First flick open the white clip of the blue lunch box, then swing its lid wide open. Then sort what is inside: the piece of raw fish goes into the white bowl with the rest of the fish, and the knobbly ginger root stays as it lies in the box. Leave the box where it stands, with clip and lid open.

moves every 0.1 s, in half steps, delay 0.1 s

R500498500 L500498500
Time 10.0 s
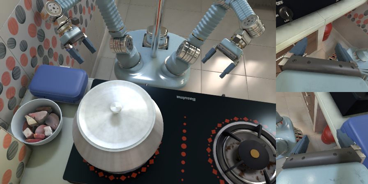C558 R450691411561562451464467413094e455670506 L584691395436559450441505581094e620679501

R501492501 L501492501
R501480501e500482500 L501480501e500482500
R500462503e500464500 L500462503e500464500
R499448501e500454500 L499448501e500454500
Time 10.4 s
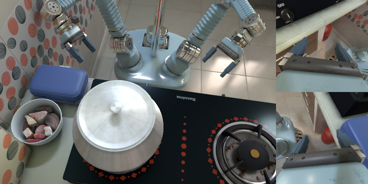C558 R450689411561562451464467413094e455669506 L584689395436559450442505581094e620678501

R499442501e499454499 L499444501e499454499
R500446500e499456499 L500448500e499454499
R500452500e500456500 L501452501e499456499
R501456501e501456501 L501454501e500458500
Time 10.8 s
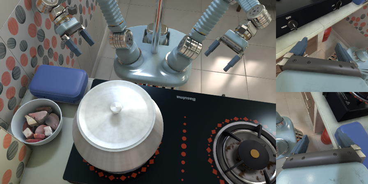C558 R449678411561562451464467413094e455660506 L584678395436559450442505581094e619668500

R501460501e501456501 L500458500e501458501
R501470501e500458503 L500468500e503460503
R499484501
hold
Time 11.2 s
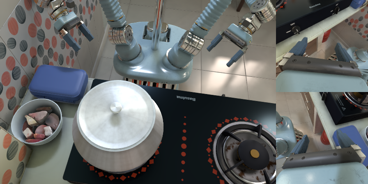C558 R450671411561562451464467413094e455651506 L584671395436559450441505581094e620660501

hold
hold
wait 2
R501494499
R505490491493500499500
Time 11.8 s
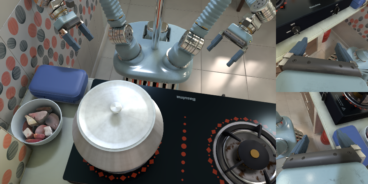C558 R449671411561562451464467413094e455650506 L584671395436559450442505581094e620659501

R513480477484500497500
R519468461473502495500
R524454449464504492500
R525440439455506490500
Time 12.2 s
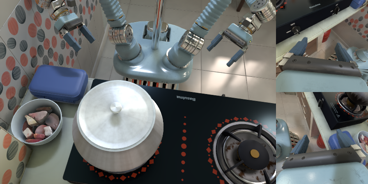C558 R452667405562553443462456418094e455650506 L584671395436559450442505581094e620659501

R524426431448510489500
R520416427444518485500
R510410429444526482500
R495410431448534480500e503500508
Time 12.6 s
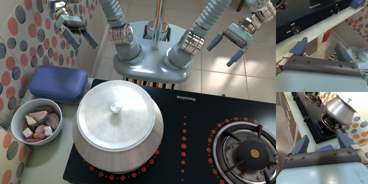C558 R457652390560524423451435442094e454651507 L584671395436559450441505581094e620659501

R476420436456544480500
R461440444466550478500
R449466455479556479500
R443502462495558479500
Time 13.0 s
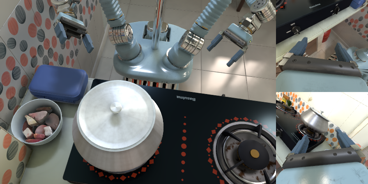C558 R452638377535493406430432479094e454651508 L584671395436559450441505581094e620659501

R445538475510556480500e494506510
R448572489526552480500e492506512
R455598508540546479500
R458610535548540473500e494510524
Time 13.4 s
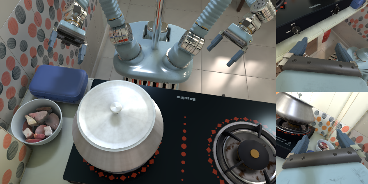C558 R441648373497501400418443502094e453652510 L584671395436559450442505581094e620659501

R455606559545534465500e494514537
R458594578539528457500e491520546
R460580585531526453500e490524550
R471564584525520450500e490528550
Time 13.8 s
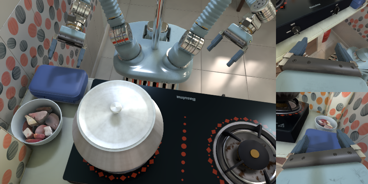C558 R432669385480533408407465508094e452654517 L584671395436559450442505581094e620659501

R482550572519514455500e491526543
R491540559515510462500e492522536
R497530546511506470500e495518527
R501518533509504478500
